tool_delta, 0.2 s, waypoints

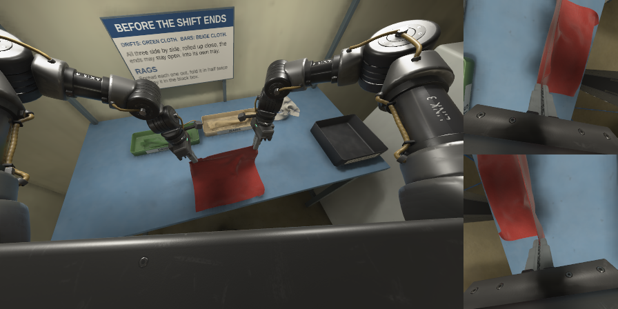R 102 539 389, -13 97 -20, -24 17 96, 2. L -152 542 324, 27 96 -10, 24 -17 -96, 2. Base. Head -3 57. Camera 670, 0 84 54, 100 0 0

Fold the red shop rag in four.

R498536524499500500499 L492464523501500500498 B500500500 E497500
